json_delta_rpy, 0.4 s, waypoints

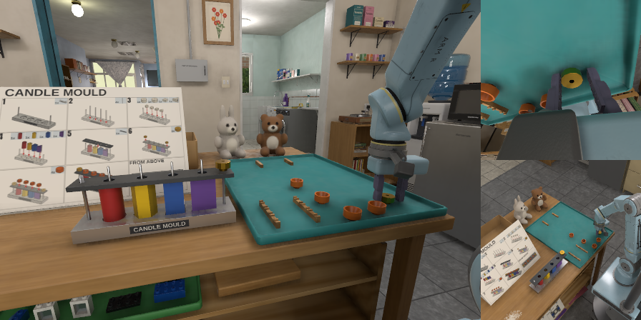R 364 -89 24, -1 0 -100, -26 -97 0, 37. Base. Camera -26 321 232, 94 -23 -25, -24 -97 -1

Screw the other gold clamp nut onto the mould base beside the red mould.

{"arm": {"position": {"x": 0.2, "y": -0.8, "z": -1.3}, "rotation": {"roll": -0.1, "pitch": 0.0, "yaw": 0.0}, "grip": 0.31}, "base": {"forward": 0.0, "left": -0.2, "turn_left": 0.0}}
